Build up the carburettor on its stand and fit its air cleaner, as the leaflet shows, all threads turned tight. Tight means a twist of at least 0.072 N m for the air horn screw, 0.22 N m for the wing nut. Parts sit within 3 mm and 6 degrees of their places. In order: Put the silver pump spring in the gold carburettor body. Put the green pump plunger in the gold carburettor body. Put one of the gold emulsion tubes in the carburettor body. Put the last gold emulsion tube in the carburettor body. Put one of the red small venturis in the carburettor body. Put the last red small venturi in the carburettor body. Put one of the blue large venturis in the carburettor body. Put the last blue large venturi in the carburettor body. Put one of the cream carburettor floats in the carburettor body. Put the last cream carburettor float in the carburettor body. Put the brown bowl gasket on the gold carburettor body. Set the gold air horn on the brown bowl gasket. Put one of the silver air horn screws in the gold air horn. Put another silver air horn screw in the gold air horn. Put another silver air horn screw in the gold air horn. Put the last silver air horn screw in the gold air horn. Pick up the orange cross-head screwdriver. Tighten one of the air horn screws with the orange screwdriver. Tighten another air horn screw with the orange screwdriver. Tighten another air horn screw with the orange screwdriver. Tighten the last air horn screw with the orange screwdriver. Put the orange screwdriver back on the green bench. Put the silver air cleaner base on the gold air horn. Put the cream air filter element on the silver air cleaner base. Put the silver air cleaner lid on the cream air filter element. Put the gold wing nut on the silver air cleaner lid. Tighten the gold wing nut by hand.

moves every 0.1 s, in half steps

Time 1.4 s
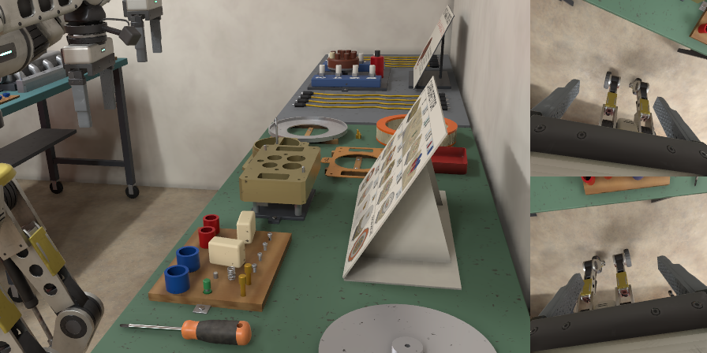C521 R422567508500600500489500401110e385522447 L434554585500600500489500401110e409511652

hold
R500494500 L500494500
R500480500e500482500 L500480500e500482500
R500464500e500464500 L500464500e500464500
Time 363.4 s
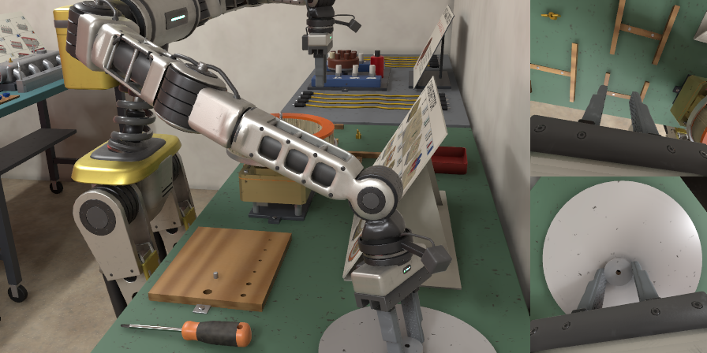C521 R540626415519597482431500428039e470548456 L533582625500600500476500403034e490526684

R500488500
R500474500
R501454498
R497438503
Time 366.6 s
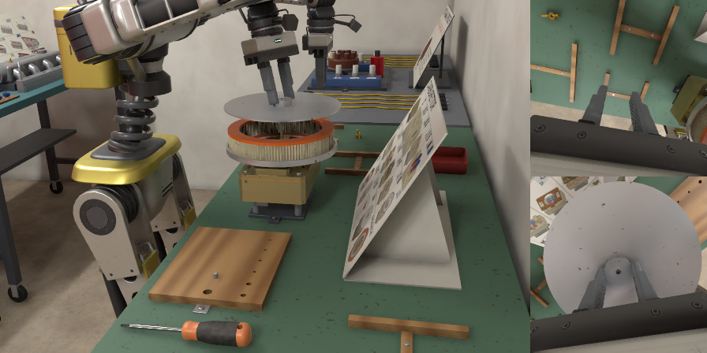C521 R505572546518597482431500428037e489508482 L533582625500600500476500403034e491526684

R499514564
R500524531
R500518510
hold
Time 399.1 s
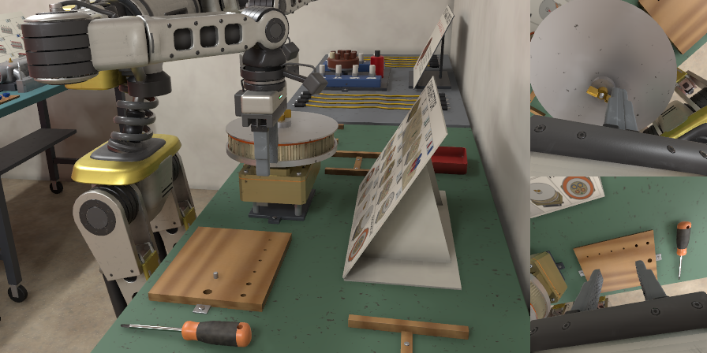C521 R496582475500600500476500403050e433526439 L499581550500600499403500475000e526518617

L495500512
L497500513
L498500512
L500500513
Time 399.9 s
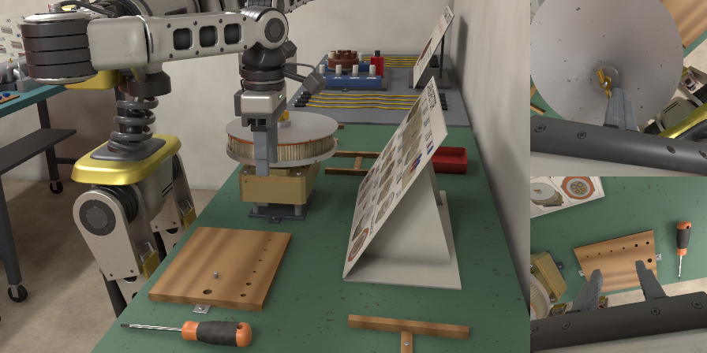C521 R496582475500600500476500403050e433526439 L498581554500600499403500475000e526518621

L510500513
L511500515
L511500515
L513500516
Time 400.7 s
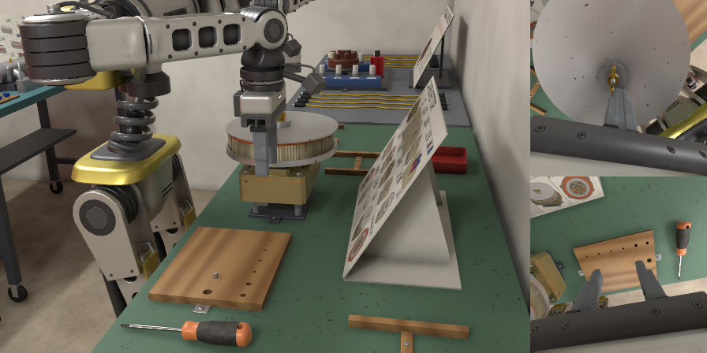C521 R496582474500600500476500403050e433526439 L500581556498600498403498475000e526519626

L524500517
L503500503500500500500
hold
hold
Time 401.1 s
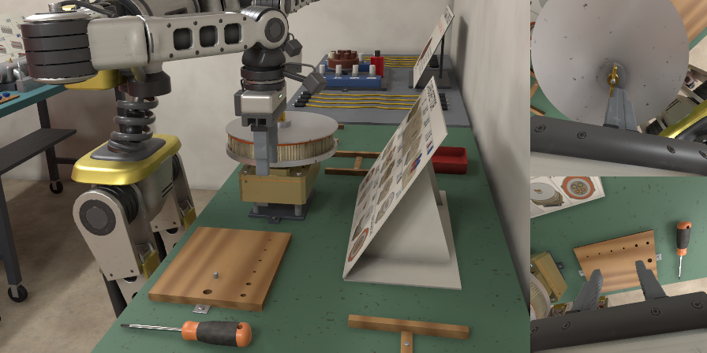C521 R496582475500600500476500403050e433526439 L500581556497600497403496476000e526520626

hold
hold
hold
L500476500
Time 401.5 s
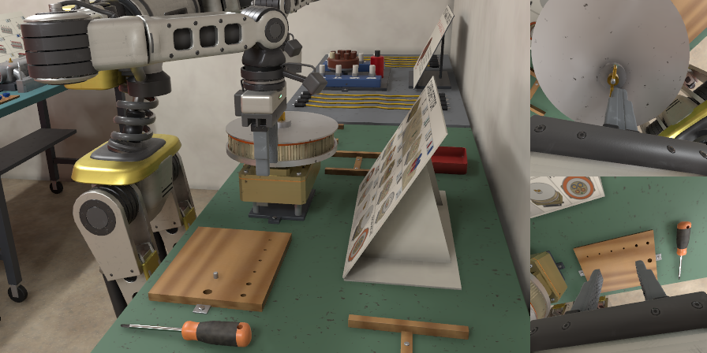C521 R496582475500600500476500403050e433526439 L500580556497600498403497476000e526520626

L500452503501496498512
L516448528500482500500
L536462560500466500514
L548476581500458500500e478490599
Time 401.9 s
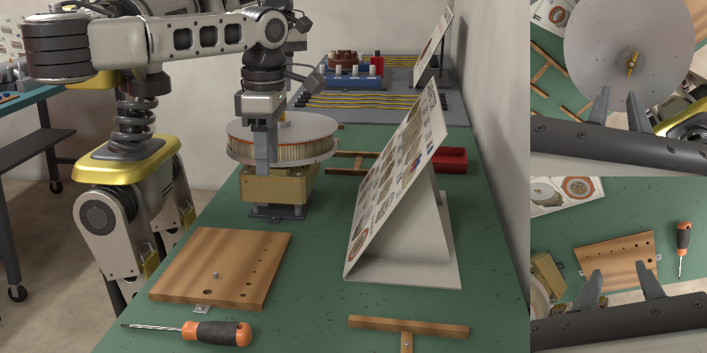C521 R496582475500600500476500403050e433526439 L505570565498600497409497459025e524515634

L549486589500456500514e469496604
L549490589500454500500e462504603
L549492589501454498514
L550492590501454498500
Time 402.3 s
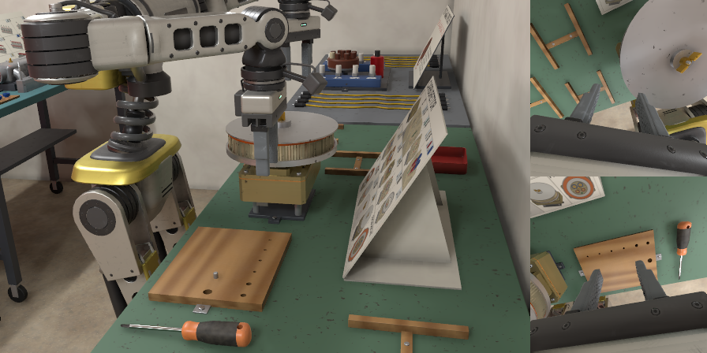C521 R496582475500600500476500403050e433526439 L516568585500600497429498430053e516516657

L548492586500456500507
L541492570500464500500
L529494550501474498500
L515496525503486500500
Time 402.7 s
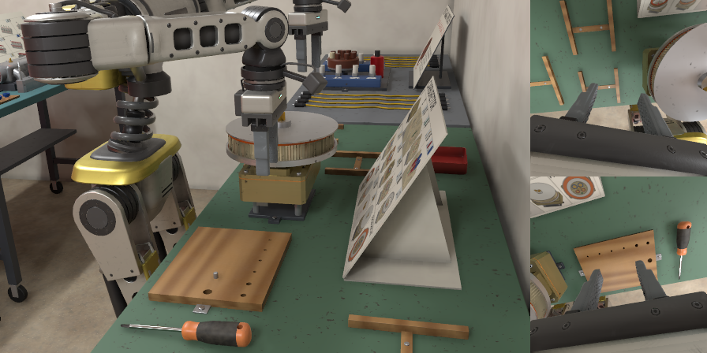C521 R496582475500600500476500403050e433526439 L524567599501600496448497414060e506519671

hold
L500500500500500500500
hold
hold
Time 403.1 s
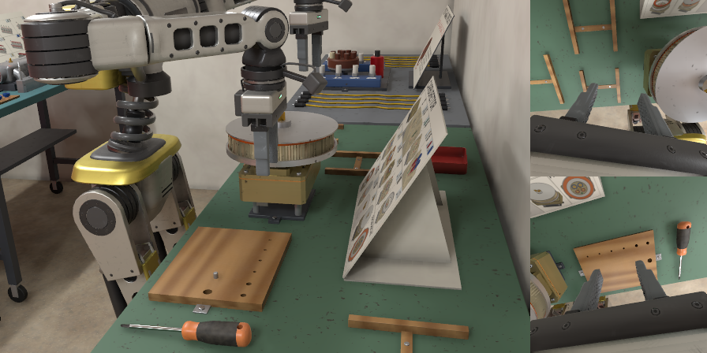C521 R496582475500600500476500403050e433526439 L524567600501600497449497414060e506519671

hold
hold
hold
hold
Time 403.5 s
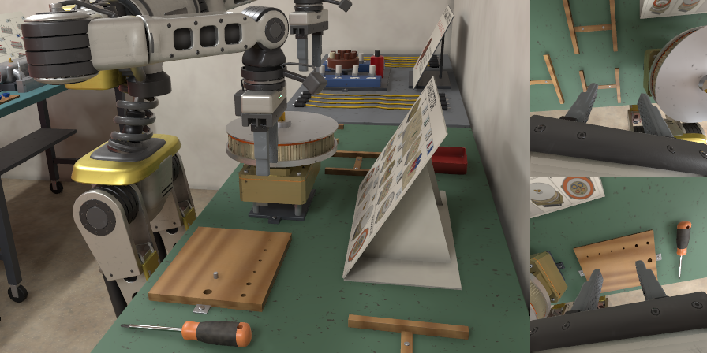C521 R496582475500600500476500403050e433526439 L524567600501600497449497414060e506519671

hold
hold
hold
hold
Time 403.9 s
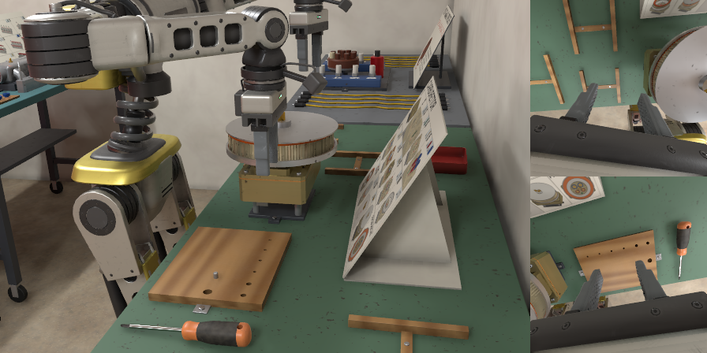C521 R496582475500600500476500403050e433526439 L524567600501600497449497414060e506519671

done
